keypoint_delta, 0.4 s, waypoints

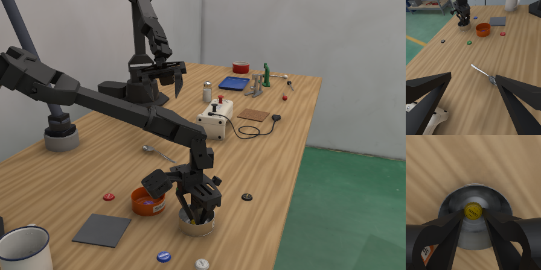R -5 518 682, 0 100 0, 52 0 -85, 28. L -106 373 1090, 16 68 -72, -98 20 -2, 66. Camera 1332, 1 41 91, 100 -2 0

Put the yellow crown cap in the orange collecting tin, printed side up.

R487450508500501492496500500 L500500500
